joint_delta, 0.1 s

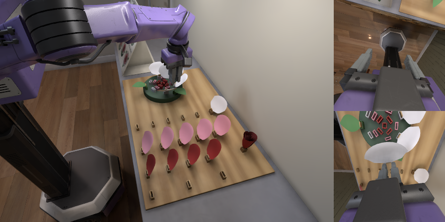R joints 116 29 53 78 -32 -84 -40, 586 -168 146, -2 10 -100, 98 18 0, 13. L joints 160 40 58 139 -16 -84 99, 270 107 257, 0 0 -100, 0 -100 0, 94. Torso joints 761. Base. Camera 387 -716 557, 21 68 -71, 95 -30 -1

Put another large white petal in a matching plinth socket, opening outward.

R472493544503493462319496
